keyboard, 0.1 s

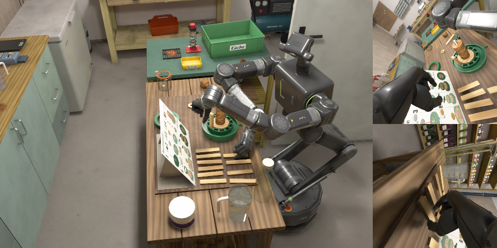R 210 1249 1192, -67 74 -2, 3 0 -100, 17, tips 15 24 124, 15 69 125, 6 44 75, -10 41 66, -21 39 60. L 40 999 1186, -13 99 -4, 24 0 -97, 16, tips 15 -25 124, 15 -69 125, 7 -43 74, -10 -40 66, -22 -39 60. Base. Camera 1286, -2 66 75, 100 4 0

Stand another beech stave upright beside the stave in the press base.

R> f2
